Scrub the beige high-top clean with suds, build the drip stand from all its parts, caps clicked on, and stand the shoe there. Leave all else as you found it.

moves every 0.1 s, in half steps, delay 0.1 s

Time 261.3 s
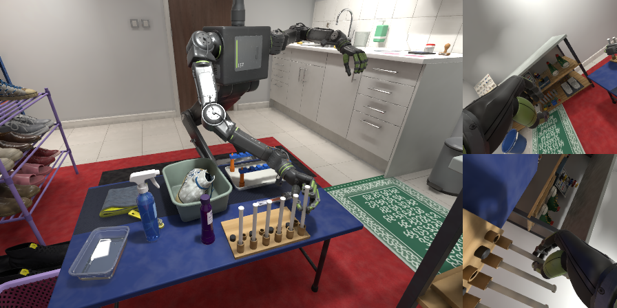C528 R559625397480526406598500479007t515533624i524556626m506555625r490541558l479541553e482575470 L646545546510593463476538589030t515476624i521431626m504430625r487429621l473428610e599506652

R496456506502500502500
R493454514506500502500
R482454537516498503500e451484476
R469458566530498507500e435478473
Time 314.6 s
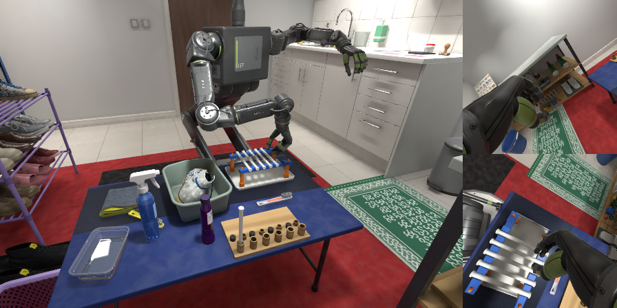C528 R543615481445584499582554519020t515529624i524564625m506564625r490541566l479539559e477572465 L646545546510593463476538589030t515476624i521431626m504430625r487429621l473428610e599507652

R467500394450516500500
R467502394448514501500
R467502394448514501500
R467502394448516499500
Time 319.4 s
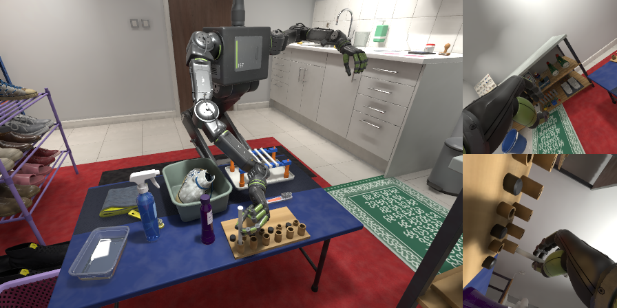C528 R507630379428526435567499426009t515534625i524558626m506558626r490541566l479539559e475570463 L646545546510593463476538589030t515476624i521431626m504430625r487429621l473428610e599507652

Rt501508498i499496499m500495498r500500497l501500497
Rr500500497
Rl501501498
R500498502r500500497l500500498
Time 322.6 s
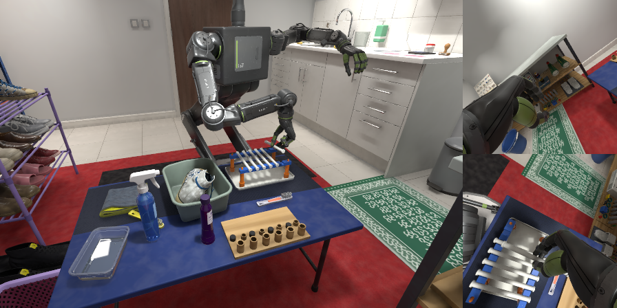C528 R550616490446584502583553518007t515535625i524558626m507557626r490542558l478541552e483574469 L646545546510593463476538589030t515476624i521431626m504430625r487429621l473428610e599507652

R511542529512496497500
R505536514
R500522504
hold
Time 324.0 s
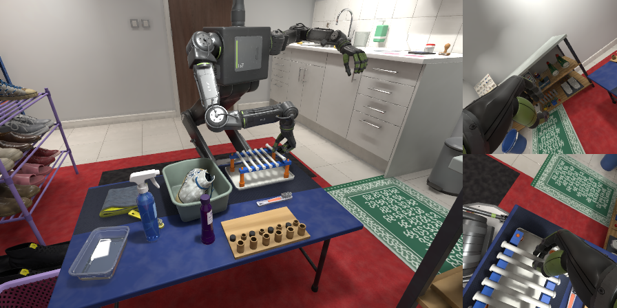C528 R552626497447584509583550526007t515535625i524558626m507557626r490542558l478541552e485578474 L646545546510593463476538589030t515476624i521431626m504430625r487429621l473428610e599507652

R500508502504502502500
R502510502506502502500
R500512502506502502500
R500512502504502502500
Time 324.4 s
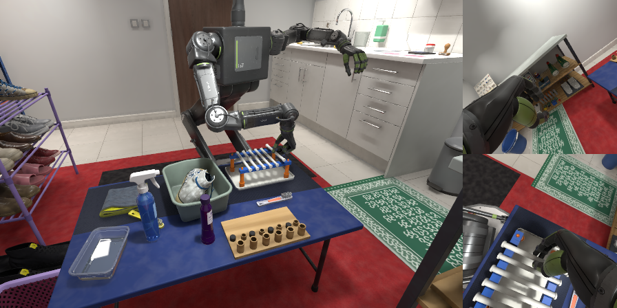C528 R552627497446583512582550527007t515535625i524558626m507557626r490542558l478541552e485578475 L646545546510593463476538589030t515476624i521431626m504430625r487429621l473428610e599507652

R500514502
R502512502
R500512502
R500512502
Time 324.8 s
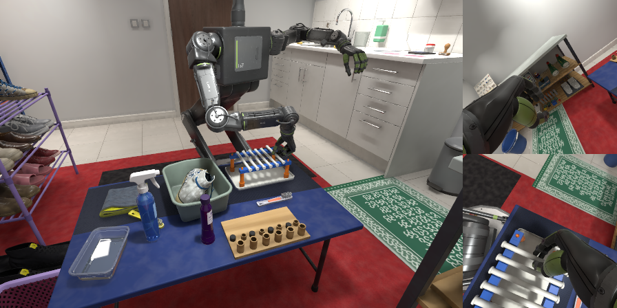C528 R553630497445582514582550527007t515535625i524558626m507557626r490542558l478541552e485579476 L646545546510593463476538589030t515476624i521431626m504430625r487429621l473428610e599507652

R500512502
R500512502
hold
R500500502
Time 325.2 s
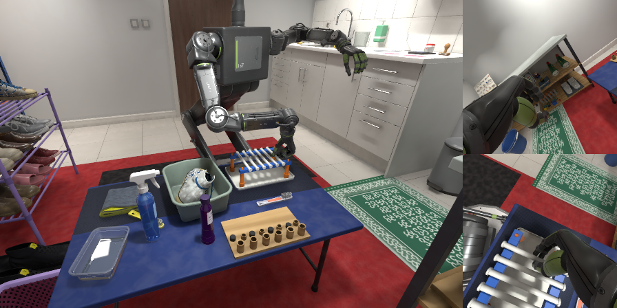C528 R553632497445582514582550527007t515534625i524557626m507557625r490542558l478541552e485579476 L646545546510593463476538589030t515476624i521431626m504430625r487429621l473428610e599507652

Rt500509497m499497499
hold
hold
hold
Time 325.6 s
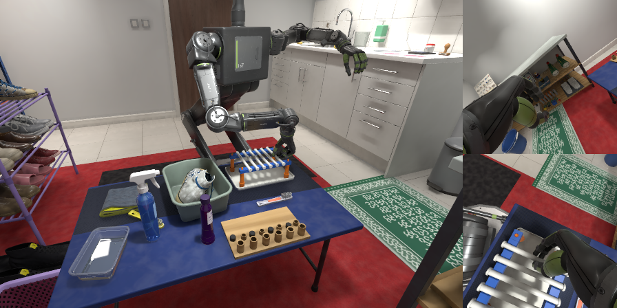C528 R553632497445582514582550527007t515535625i524558626m506557626r490542558l478541552e485579476 L646545546510593463476538589030t515476624i521431626m504430625r487429621l473428610e599507652

hold
Rt500507498m500497499
Rt500503499i500499499m500499499
Rt500499500i500501500m500501500
Rt500497500i500503500m500503500
Rt500496500i500505500m500505500
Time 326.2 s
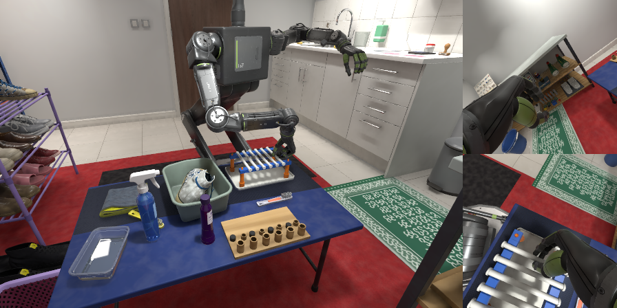C528 R553632497445582514582550527010t515533625i524559626m506558626r490542558l478541552e485579476 L646545546510593463476538589030t515476624i521431626m504430625r487429621l473428610e599507652

Rt500494500i500506500m500506500r500499502l500499502
Rt500497500r501497503l500500503
Ri500502500r500499506l500500504
Rr500500505l500500503
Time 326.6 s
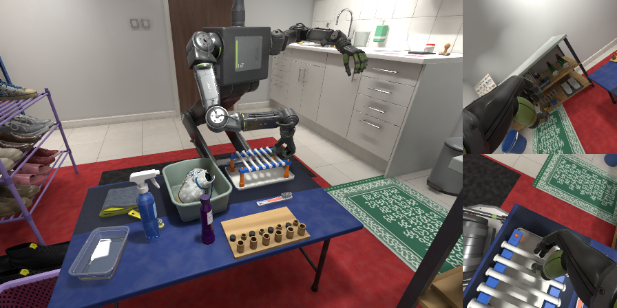C528 R553632497445582514582550527021t515529625i524565626m506564626r490540560l478541554e485579476 L646545546510593463476538589030t515476624i521431626m504430625r487429621l473428610e599507652

R504488500
R508472500r500500502l500500502
R510450500r500500502
R508436500l500500501
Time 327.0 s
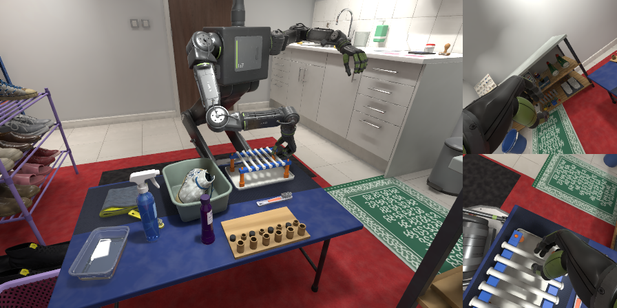C528 R553629497445582514582550527021t515529625i524565626m506565626r490540565l478541557e486579475 L646545546510593463476538589030t515476624i521431626m504430625r487429621l473428610e599507652

R504452500l501499501
R502482502
R500498502
Rl500499501
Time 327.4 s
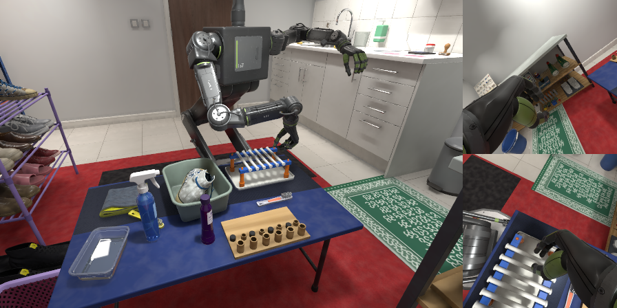C528 R555619497445583513582550527021t515529625i524565626m506565626r490540566l479540559e488576473 L646545546510593463476538589030t515476624i521431626m504430625r487429621l473428610e599507652

hold
Rt500498501i499504501m500498498
Rt500487502i498516503m499487488
Rt500472501i496530501m499479470
Rt501465498i493533497m500484462
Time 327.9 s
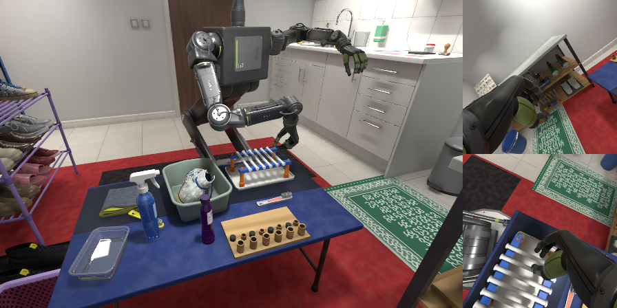C528 R554619497445582514582550527025t515525626i523571627m506560622r490540566l478539560e488576473 L646545546510593463476538589030t515476624i521431626m504430625r487429621l473428610e599507652

Rt500472496i494524495m501494465
Rt500485497i495511497
Rm501500491
hold
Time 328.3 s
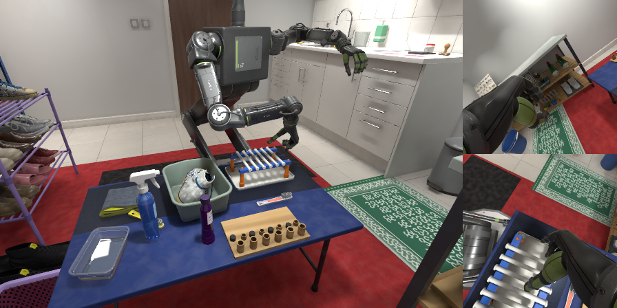C528 R554619497445582514582550527071t515488623i515605624m506544576r490540566l478539560e488576473 L646545546510593463476538589030t515476624i521431626m504430625r487429621l473428610e599507652

R500500498t500503501i500497501
R496490464494506492500t500515501i500488501
R494476418483516485500t500516501i500488501
R491474392479520479500t500512500i500489500
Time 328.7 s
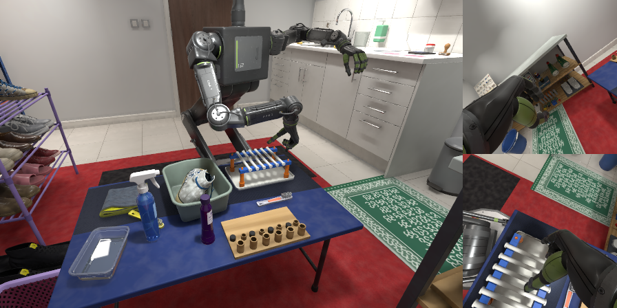C528 R554617491449585512585548523056t515498625i515595626m506543575r490540566l478539560e483575470 L646546546510593463476538589030t515476624i521431626m504430625r487429621l473428610e599507652

R490480388479520477500t500510500i500490500
R490490388477522477500t500513500i500490500
R490496386477522479500t500513500i500490500
R488500386477522479500t500510500i500490500
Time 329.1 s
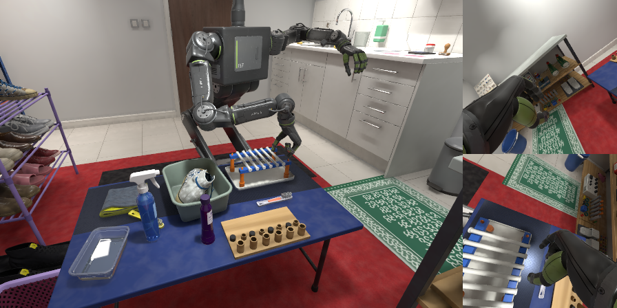C528 R553614469463593506593537504038t515510625i515583626m506543575r490540566l478539560e474572465 L646545546510593463476538589030t515476624i521431626m504430625r487429621l473428610e599507652

R488500388477522477500t500509500i500488500
R488500388477520477500t500508500i500493500
R490502388477520479500t500503500i500494500
R490510388477522479500
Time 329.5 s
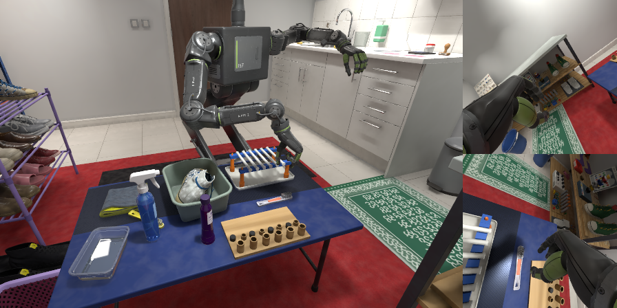C528 R551614443479598495597520484019t515523625i515571626m506543575r490540566l478539560e464570462 L646545546510593463476538589030t515476624i521431626m504430625r487429621l473428610e599507652

R491520392479522479500t501504499i501492498m500500499r500500499l501500499
R491546406481518481500t500502500i500499500r501500500l501500500
R492574422483514483500r500500501
R495594434485512485500i499503500r500500501
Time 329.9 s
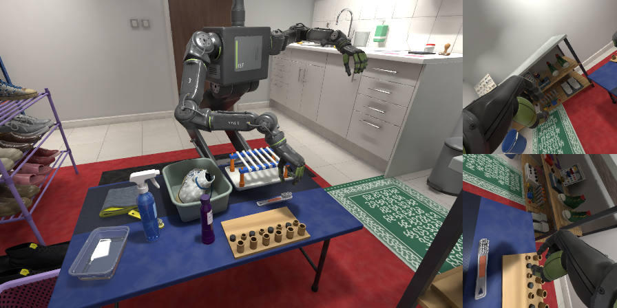C528 R550621417494598481594500466013t515526624i516566625m507543574r491540566l479539559e460571464 L646545546510593463476538589030t515476624i521431626m504430625r487429621l473428610e599507652

R497598442485512487500m500500501
R498568466490508493500
R500530492r500500499
hold
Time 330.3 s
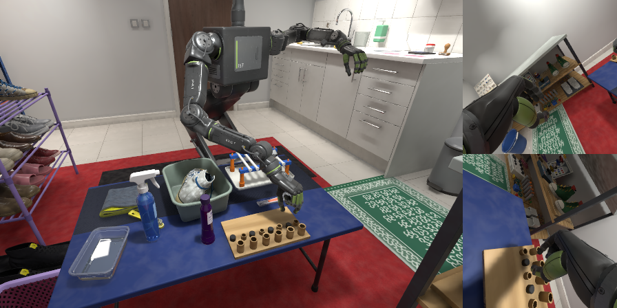C528 R549637406499597474591490460015t515526625i515567625m507543575r490540567l479539560e465575467 L646546546510593463476538589030t515476624i521431626m504430625r487429621l473428610e599507652

hold
hold
R500500504
R500508502
R500528496498500500500
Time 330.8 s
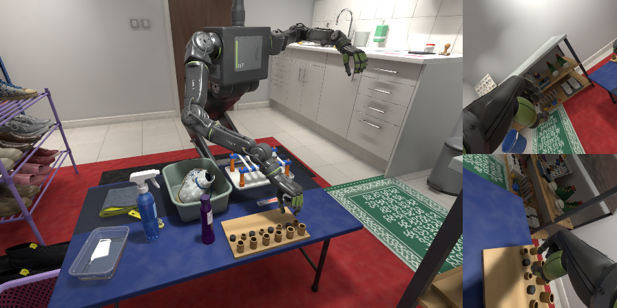C528 R549637406499596474591490460015t515526625i515568625m507543575r490540566l479539560e465575467 L646545546510593463476538589030t515476624i521431626m504430625r487429621l473428610e599507652

R502542492
R502540492498500498500
R502532494
R500526498
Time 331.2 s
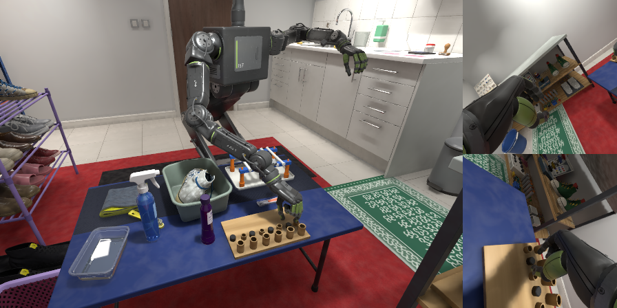C528 R549644404500596473591489460015t515526625i515568625m507543575r490540566l479539560e469575468 L646545546510593463476538589030t515476624i521431626m504430625r487429621l473428610e599507652

R500518498
R500514498
R500510500
hold
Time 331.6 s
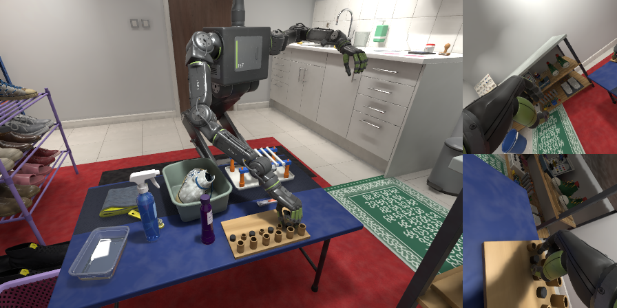C528 R550649402500596472591488460015t514525625i515568625m507543575r490540566l479539560e472575468 L646545546510593463476538589030t515476624i521431626m504430625r487429621l473428610e599507652

Rt501501500
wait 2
Rt501505500i501492500
Ri501491500
Rt501505500i500496500
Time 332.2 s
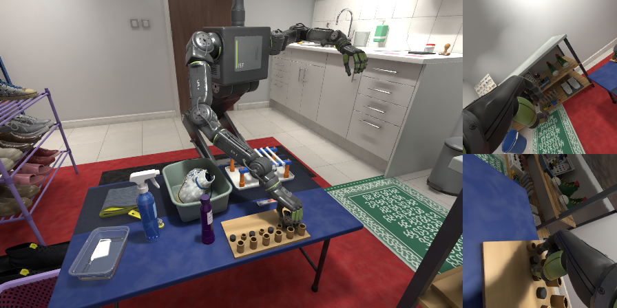C528 R550649402500596472591489460013t514526624i515566625m507543575r490540566l479539560e473575467 L646545546510593463476538589030t515476624i521431626m504430625r487429621l473428610e599507652

R498506506t501505500i500497500
Rt501503499m500500499
Rt502506498i501493498m500500497r500500498l500500498
Ri501492497r500500497
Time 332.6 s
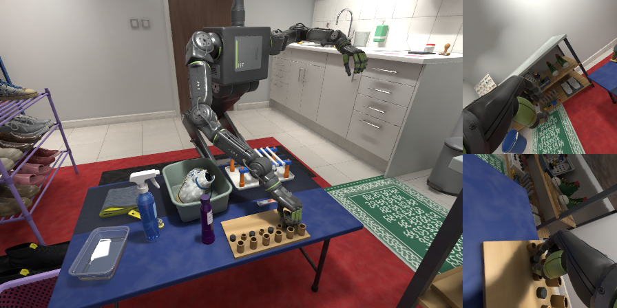C528 R550649402500596472591488460007t514530624i515561626m507543574r490540566l479539559e473575467 L646545546510593463476538589030t515476624i521431626m504430625r487429621l473428610e599507652

Rt502507499i501492498m500500497r500500497l500500497
Rt502507499m500500497r500500497
Rm500500497r500500497l501501498
Ri501494498m500500497r500500497l501501498
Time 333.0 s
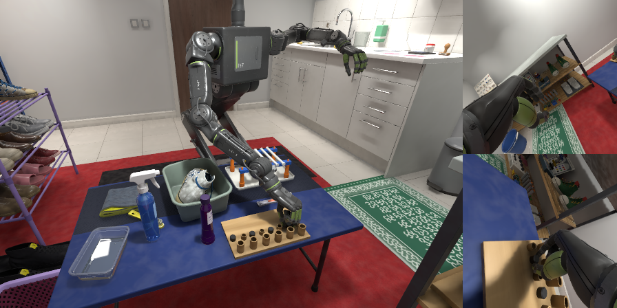C528 R550649402500596472591488460006t514530624i516559625m507544571r490540562l479539556e473575467 L646545546510593463476538589030t515476624i521431626m504430625r487429621l473428610e599507652

R498502506m500500497r500500497l500501498
R498494506
R498486506m500500497r500501498l500501498
R500476504t501506499i501495499
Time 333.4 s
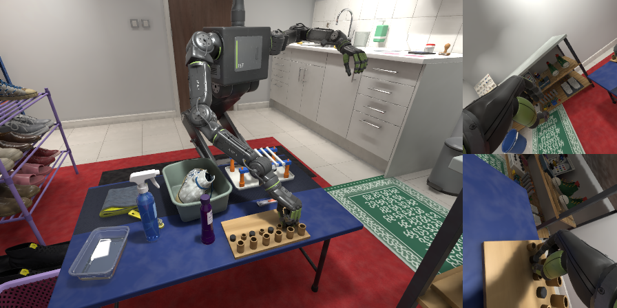C528 R550648402500596472591488460006t515530624i516559625m507544566r491540559l479541553e471575467 L646546546510593463476538589030t515476624i521431626m504430625r487429621l473428610e599507652

R500470508t501504499i501497499r499502500
R503462520500502500500m500500501l500499501
R508460542t500504499m500500502r500500502
R514464573500504500500i500496499l500499502
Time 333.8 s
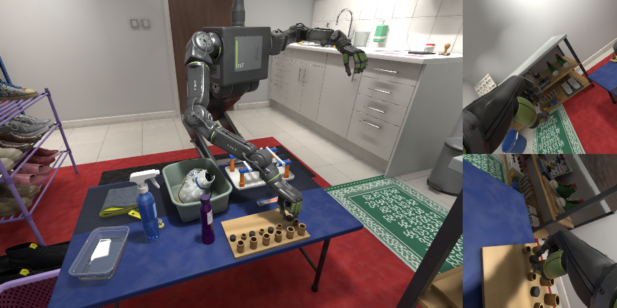C528 R550640407500596473591488459006t515530624i516560625m507544566r490542559l478540553e466576469 L646545546510593463476538589030t515476624i521431626m504430625r487429621l473428610e599507652

R517470597500508502500
R521472609500510500500
R524472611500508500500t501505499i501494499m499500501
R522474613500508500500t501506499i501494498e498528546
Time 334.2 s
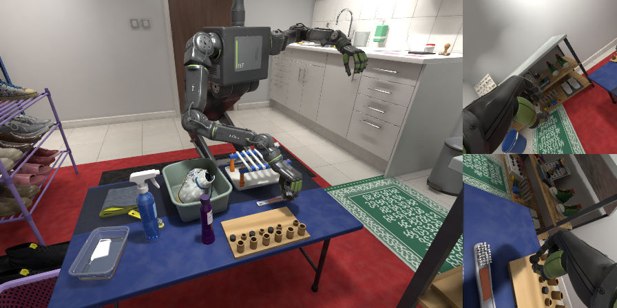C528 R554634426499596473588488455006t514530624i516560625m507544567r490541560l478540555e463582477 L646545546510593463476538589030t515476624i521431626m504430625r487429621l473428610e599507652

R522472613500508500500t501507499i501493498m500500499r500501499l500501499
R522472613502508502500t501508498i501492497
R522472613502508502500i501493498m500501498r499501498l500501498
R522474611500508500500
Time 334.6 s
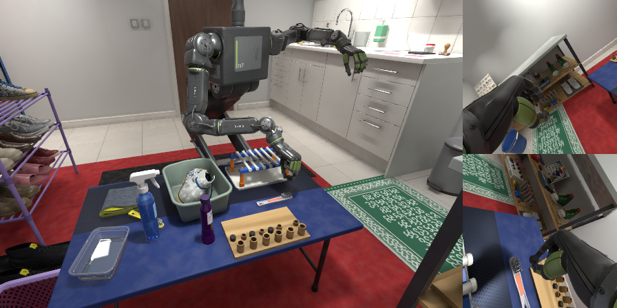C528 R559627453497596474585489448006t514530624i516558625m507544566r490542559l478541553e465590492 L646545546510593463476538589030t515476624i521431626m504430625r487429621l473428610e599507652

R521474609500506500500m500500499e524516545
R521474605500506500500e525508525
R519478593500506500500e527506525
R516484575500506502500e526506531
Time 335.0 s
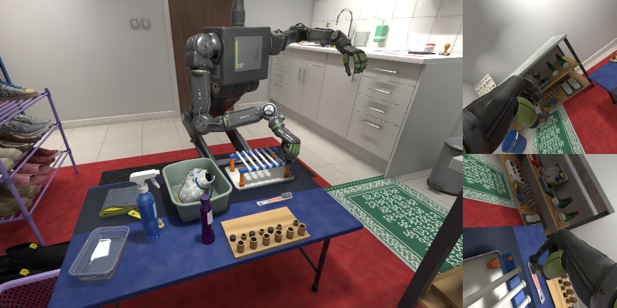C528 R563622473496596474582488445006t514531624i516559625m507544565r490542558l478541553e468593499 L646545546510593463476538589030t515476624i521431626m504430625r487429621l473428610e599507652

R511494558502504502500t501506499m500500499r500500499
R506510534i500494498
R503522516t500505499i500495499m500500501r500500501l501500501
Rm500500502l501499501
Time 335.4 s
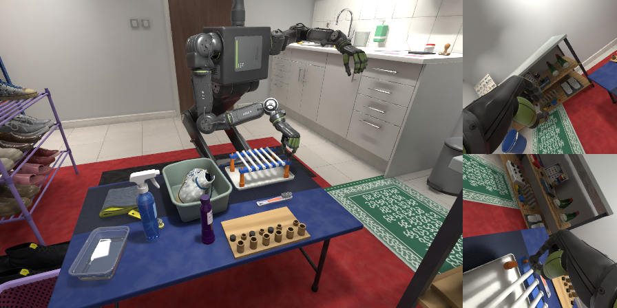C528 R564622483495597474581489443006t514530625i516559625m507544565r490542558l478541553e472594506 L646545546510593463476538589030t515476624i521431626m504430625r487429621l473428610e599507652

Rm500500503r500499502l501499502
R500502502
hold
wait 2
R500504500
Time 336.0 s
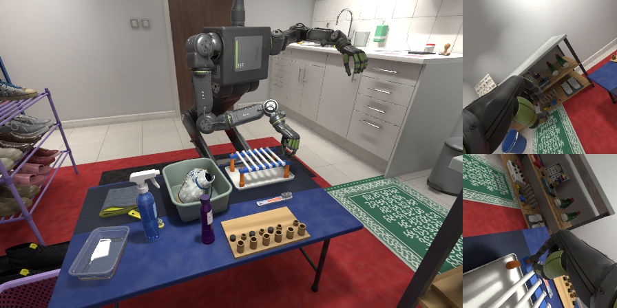C528 R564623484495597475581489443006t514530625i516559626m507544568r490541560l479540554e472594506 L646545546510593463476538589030t515476624i521431626m504430625r487429621l473428610e599507652

R500510500498500500500
R498512500
R498512502
R500512502
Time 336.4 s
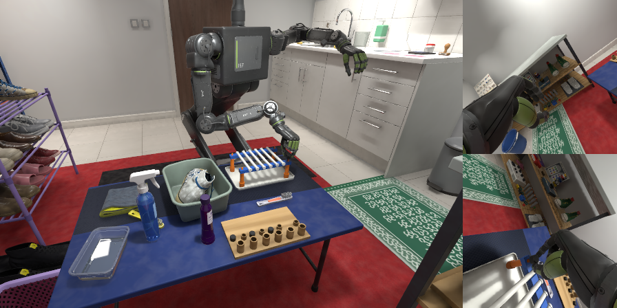C528 R564624483495596474581489443006t514530625i516559626m507544568r490541560l479540554e471594506 L646545546510593463476538589030t515476624i521431626m504430625r487429621l473428610e599507652

R500512502
R500512502
R500512502
R500512502
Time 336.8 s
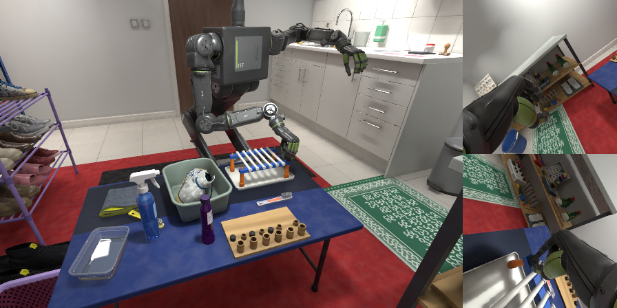C528 R564627483495596474581489443006t514530625i516559626m507544568r490541560l479540554e471594507 L646545546510593463476538589030t515476624i521431626m504430625r487429621l473428610e599507652

R500510502
hold
R500504502
hold
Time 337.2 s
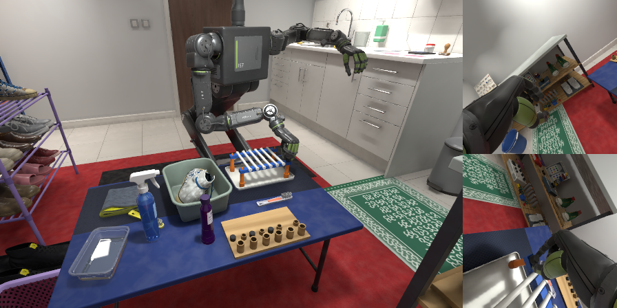C528 R564628483495596474581489443006t513530624i516559626m507544568r490541560l479540554e471594507 L646545546510593463476538589030t515476624i521431626m504430625r487429621l473428610e599507652

Rt501504499
Rt500502500i500498500
Rt500499500i500501500
Rt500497500i500503500
Rt500495500i499505500
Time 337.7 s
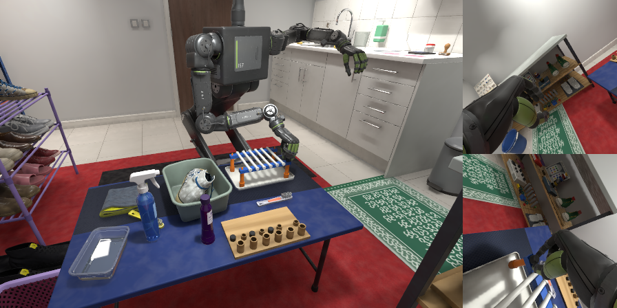C528 R564628483495596474581489443008t513529625i516560626m507544568r490541560l479540554e471594507 L646545546510593463476538589030t515476624i521431626m504430625r487429621l473428610e599507652

Rt501492500i499509500m500500502r500500502l500500502
Rt502492500r500498503
Ri500504500m500500502r500498503l500500503
Rt501502500m500500502r500499503
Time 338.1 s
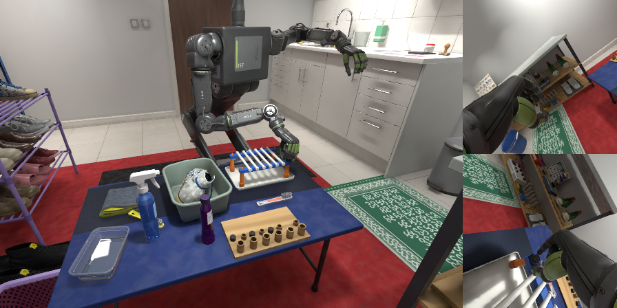C528 R564628483495596474581489443020t514522624i515569626m507544570r490540562l478540556e471594507 L646545546510593463476538589030t515476624i521431626m504430625r487429621l473428610e599507652

Ri500500499l500500502
R500498502t500504500m499500502r500500502
R500486502m499500502r500501502
R502472500502500500500l501499501
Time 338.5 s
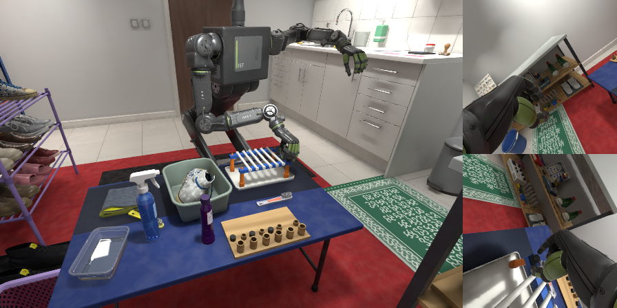C528 R564627483495596474581489443016t515525624i515569625m506544572r490539565l478540559e471594507 L646545546510593463476538589030t515476624i521431626m504430625r487429621l473428610e599507652

R508478492512500497500m500500502
R513492483526500495500
R517500477534500492500m500499501e510490455
R517502477534500492500i500499500e507486442
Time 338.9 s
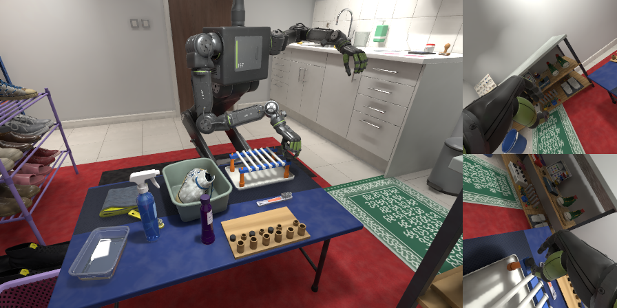C528 R566624482496599483581493442016t515525624i515569625m506544574r490540566l479539559e472594505 L646545546510593463476538589030t515476624i521431626m504430625r487429621l473428610e599507652

R511502485522502495500e504488458
hold
hold
hold
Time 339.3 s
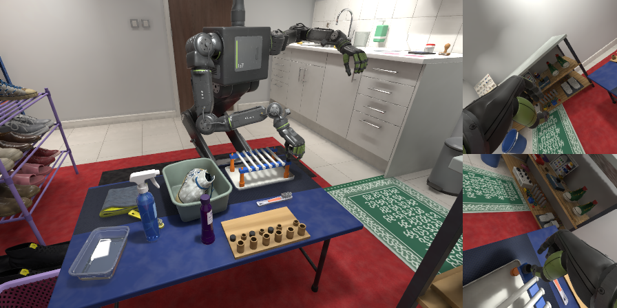C528 R568624479500600500581500441015t515525624i515568625m506543574r490540566l479539559e473592497 L646545546510593463476538589030t515476624i521431626m504430625r487429621l473428610e599507652

R502502504
R504502506e501494482
R504504506e501492476
R500508502e497492478
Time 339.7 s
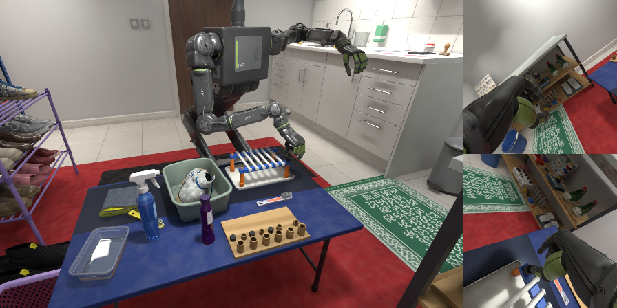C528 R569624480500600500581500441015t515525624i515568625m506543574r490540566l479539559e473591496 L646545546510593463476538589030t515476624i521431626m504430625r487429621l473428610e599507652

R500512502
R498520502
R498526502
R496530502
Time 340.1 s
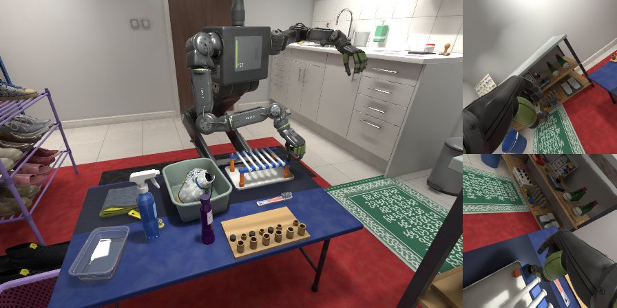C528 R569625480501600500581499441015t514526624i515568625m506543574r490540566l479539559e473590494 L646545546510592463476538589030t515476624i521431626m504430625r487429621l473428610e599507652

hold
R494530502t502500501
hold
hold
R494518502
